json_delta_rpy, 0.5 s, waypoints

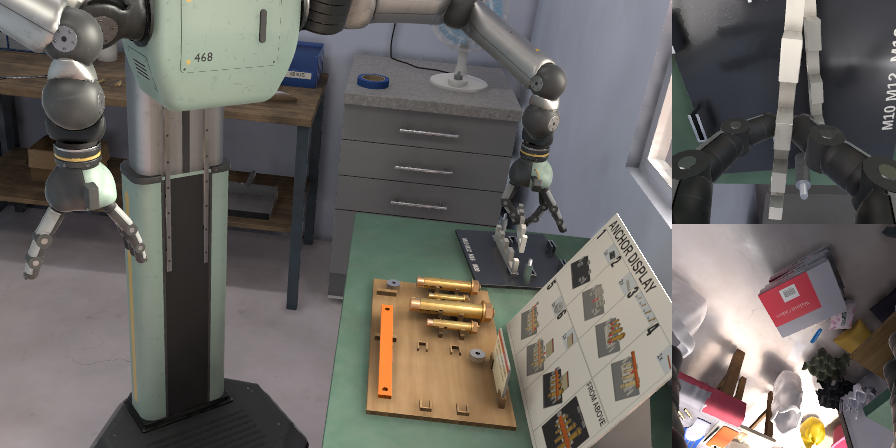R 381 -358 249, 0 0 -100, 0 100 0, 126, tips 0 -75 145, 23 74 147, 0 74 147, -23 74 147. L 372 613 104, 2 2 -100, -70 -71 -3, 4, tips 0 12 144, 23 -87 142, 0 -10 146, -23 -84 143. Camera 1330 -633 788, -72 54 -44, 57 82 8

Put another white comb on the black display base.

{"right": {"position": {"x": 0.8, "y": -0.1, "z": -0.3}, "rotation": {"roll": 0.1, "pitch": 0.0, "yaw": 0.0}}, "left": {"position": {"x": 3.7, "y": 13.7, "z": -40.7}, "rotation": {"roll": 0.0, "pitch": -0.1, "yaw": 11.7}, "grip": 0.00, "thumb": {"thumb_x": 0.0, "thumb_y": -12.8, "thumb_z": -5.9}, "index": {"index_x": 0.0, "index_y": 0.1, "index_z": 0.1}, "middle": {"middle_x": 0.0, "middle_y": 20.9, "middle_z": -10.7}, "ring": {"ring_x": 0.0, "ring_y": -4.8, "ring_z": -3.4}}}
